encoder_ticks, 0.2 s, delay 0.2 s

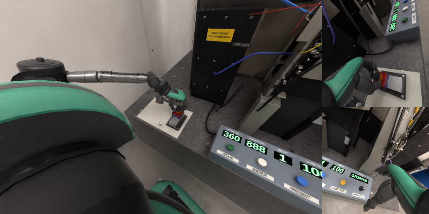R joints 25 120 -17 126 93 -41 36, 455 -360 991, 0 0 -100, 100 0 0, 96, tips 15 -12 123, 21 106 124, 4 106 125, -13 107 122, -28 104 102. L joints 46 91 -58 120 88 -35 -15, 433 303 810, 0 1 -100, -77 64 1, 23, tips 15 -29 124, 23 -68 125, 5 -67 125, -10 -43 56, -22 -42 51. Torso joints 210. Base. Head 45 41. Camera 130 59 1258, 42 54 -73, 70 -71 -12
2330,3413,1852,3479,3103,1578,2456,96,15,-12,123,21,106,124,4,106,125,-13,107,122,-28,104,102,2574,3079,1387,3410,3050,1647,1883,23,15,-29,124,23,-68,125,5,-67,125,-10,-43,56,-22,-42,51,210,0,0,2048,2560,2511

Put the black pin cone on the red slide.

2329,3413,1854,3478,3102,1577,2456,96,15,-12,123,21,106,124,4,106,125,-13,107,122,-28,104,102,2622,2923,1436,3200,3324,1304,1233,9,16,-52,116,22,-55,122,5,-57,121,-10,-43,56,-21,-41,52,210,0,0,2048,2559,2511
